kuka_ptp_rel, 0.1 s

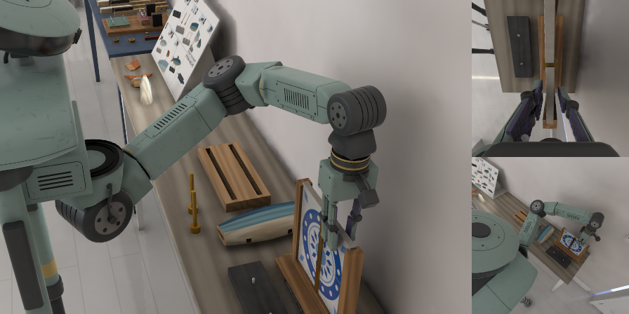R joints -26 113 72 98 63 103 11, 631 -218 225, -1 0 -100, 100 0 -1, 28. Torso joints 603. Base. Camera 209 -955 916, 25 80 -54, 95 -30 0

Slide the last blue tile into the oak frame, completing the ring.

PTP_REL {A1 0.20, A2 0.90, A3 -0.75, A4 -0.93, A5 -0.87, A6 0.86, A7 -0.43}
